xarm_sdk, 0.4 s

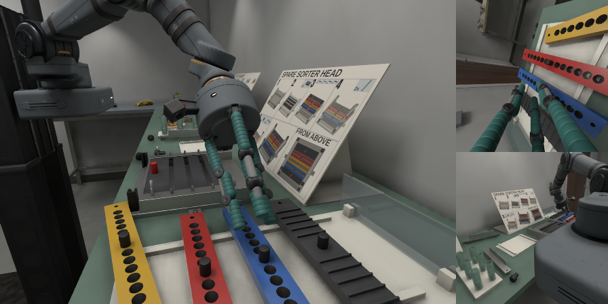R 462 -638 84, 2 -77 -63, -87 30 -40, 32. Base. Camera 370 -892 248, 22 93 -30, 97 -23 -2
arm.set_servo_cartesian([461.6, -638.0, 83.7, -148.0, -41.6, -131.4])
arm.set_gripper_position(214)
base.move(0.0, 0.0, 0.0)

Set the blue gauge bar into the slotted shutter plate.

arm.set_servo_cartesian([469.5, -654.2, 74.3, -145.1, -44.3, -132.6])
